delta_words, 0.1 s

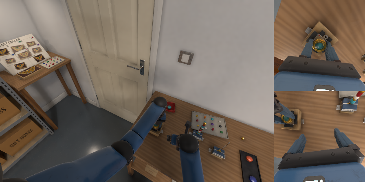R 230 700 316, 12 88 46, 97 0 -25, 94. L 127 754 445, 0 100 0, 100 0 2, 42. Base. Camera 803, 0 70 71, 100 0 0

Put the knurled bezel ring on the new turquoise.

R down 1 away 1 tipaway 0 L down 3 cw 14 open 12 B500500500
